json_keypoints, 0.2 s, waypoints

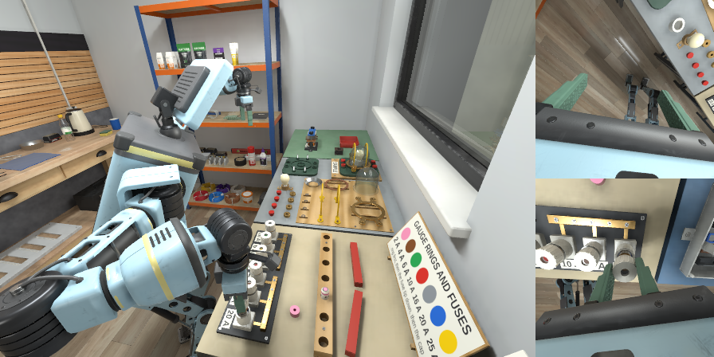R 199 -499 946, 0 0 -100, -31 -95 0, 33. L 478 282 1157, 0 0 -100, 0 -100 0, 110. Base. Camera 147 -876 1461, 30 83 -47, 93 -37 -6
{"right": {"points": [198.8, -498.2, 1065.9, 207.1, -473.5, 945.8, 190.6, -523.8, 946.0]}, "left": {"points": [478.4, 282.1, 1276.9, 478.5, 217.0, 1156.9, 478.3, 347.0, 1156.8]}, "base": [0.0, 0.0, 0.000]}

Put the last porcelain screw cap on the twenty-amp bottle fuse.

{"right": {"points": [198.8, -498.2, 1053.9, 201.9, -488.9, 933.8, 195.9, -508.5, 933.9]}, "left": {"points": [478.6, 282.1, 1276.8, 478.7, 217.0, 1156.8, 478.4, 347.0, 1156.7]}, "base": [0.6, 0.1, 0.000]}
